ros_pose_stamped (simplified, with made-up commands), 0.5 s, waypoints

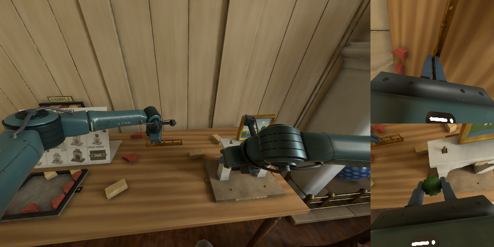R 424 -97 215, 56 18 -80, 31 -95 0, 39. L 616 217 104, 36 7 -93, -91 -18 -37, 5. Base. Camera 119 11 532, 85 11 -52, 13 -99 0
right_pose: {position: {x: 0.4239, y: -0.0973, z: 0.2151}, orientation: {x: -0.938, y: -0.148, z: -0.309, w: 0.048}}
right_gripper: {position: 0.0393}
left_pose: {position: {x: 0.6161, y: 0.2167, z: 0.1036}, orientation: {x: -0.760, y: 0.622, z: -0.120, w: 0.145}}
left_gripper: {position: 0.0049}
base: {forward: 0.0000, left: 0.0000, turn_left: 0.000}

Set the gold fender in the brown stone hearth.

right_pose: {position: {x: 0.4238, y: -0.0968, z: 0.2148}, orientation: {x: -0.938, y: -0.149, z: -0.309, w: 0.048}}
right_gripper: {position: 0.0298}
left_pose: {position: {x: 0.6160, y: 0.2165, z: 0.1040}, orientation: {x: -0.760, y: 0.622, z: -0.121, w: 0.145}}
left_gripper: {position: 0.0000}
base: {forward: -0.0033, left: -0.0112, turn_left: 0.000}
